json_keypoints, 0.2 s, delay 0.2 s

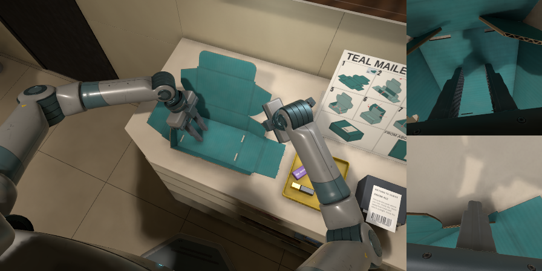R 641 -200 44, 34 27 -90, -68 -59 -43, 0. L 571 16 18, -4 -38 -92, 99 -12 0, 36. Base. Camera 145 -192 934, 41 19 -89, 27 -96 -9
{"right": {"points": [601.1, -231.7, 152.0, 648.3, -193.7, 47.9, 634.6, -205.5, 39.3]}, "left": {"points": [576.6, 61.3, 129.1, 599.0, 12.5, 18.2, 543.5, 19.3, 18.1]}, "base": [0.0, 0.0, 0.000]}

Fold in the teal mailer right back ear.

{"right": {"points": [559.9, -173.6, 150.0, 606.5, -135.1, 45.8, 592.6, -147.0, 37.2]}, "left": {"points": [575.5, 60.6, 113.9, 597.6, 12.4, 2.7, 542.0, 19.2, 2.8]}, "base": [0.0, -0.1, 0.000]}
